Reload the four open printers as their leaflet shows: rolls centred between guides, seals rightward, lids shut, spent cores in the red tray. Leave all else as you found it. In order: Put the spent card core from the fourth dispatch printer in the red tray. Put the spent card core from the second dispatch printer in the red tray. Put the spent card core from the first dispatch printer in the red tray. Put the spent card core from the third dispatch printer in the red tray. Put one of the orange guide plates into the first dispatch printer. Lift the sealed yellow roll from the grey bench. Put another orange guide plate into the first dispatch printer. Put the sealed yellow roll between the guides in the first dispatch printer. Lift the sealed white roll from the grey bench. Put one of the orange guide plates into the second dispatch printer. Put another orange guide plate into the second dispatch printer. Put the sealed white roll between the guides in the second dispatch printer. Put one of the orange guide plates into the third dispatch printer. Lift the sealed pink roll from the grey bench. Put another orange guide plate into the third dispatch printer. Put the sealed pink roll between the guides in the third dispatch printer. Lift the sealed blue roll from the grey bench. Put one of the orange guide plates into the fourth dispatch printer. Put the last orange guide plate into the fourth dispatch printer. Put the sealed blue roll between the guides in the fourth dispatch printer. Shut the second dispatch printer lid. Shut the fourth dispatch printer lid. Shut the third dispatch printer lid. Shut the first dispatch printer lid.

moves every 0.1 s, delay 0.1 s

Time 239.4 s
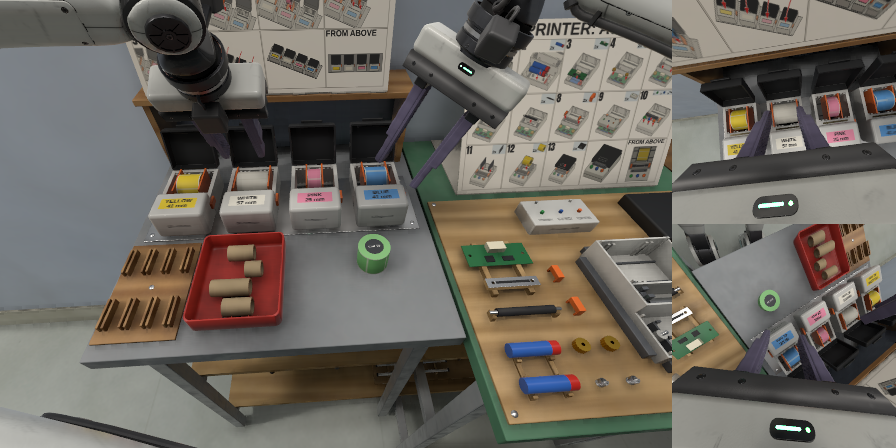C549 R522575345466594504421469552052e591524284 L461579363497589546600500506047e394515301 E512549

R497504517512489490500
R498504517512488490500
R497503517512488490500
R497503517512489489500
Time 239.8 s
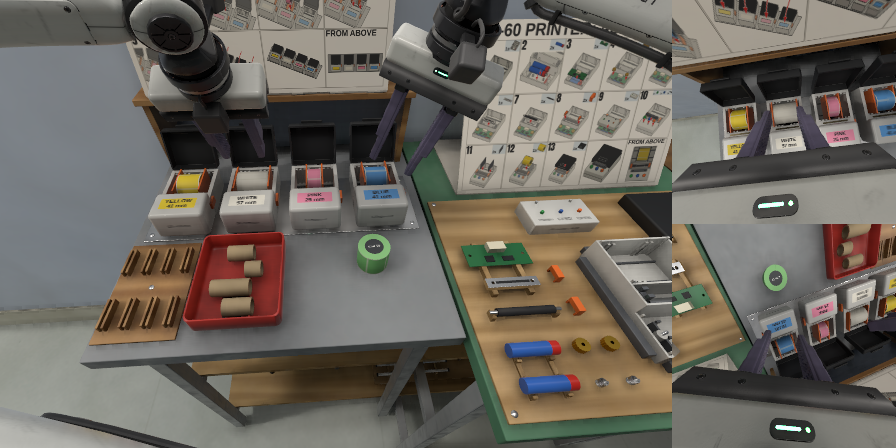C549 R521576352478596516409474532048e586522286 L461580363497589545600500506047e395514301 E512549

R497503517512489489500
R497503517512489490500
R497503517512488490500e493495501
R497503517512488490500e493494501
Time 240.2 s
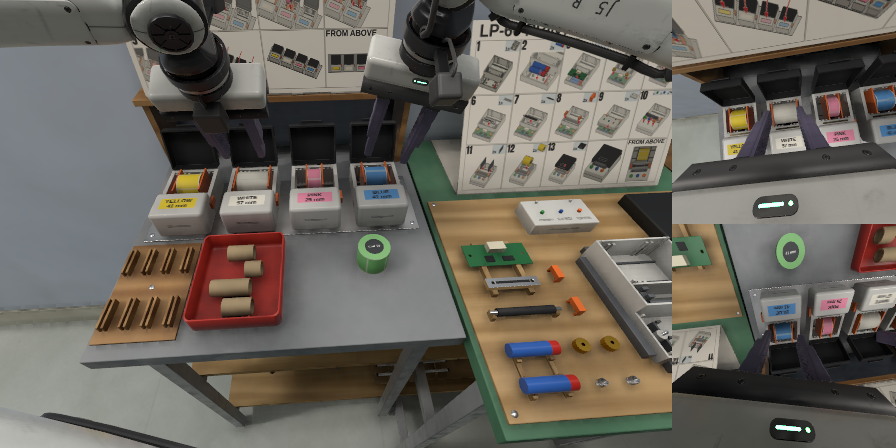C549 R520578360490595530402486512048e581520288 L461580363497589545600500506047e395514301 E512549

R496502517512489490500
R497502513510492493500
R499503507505496497500
hold
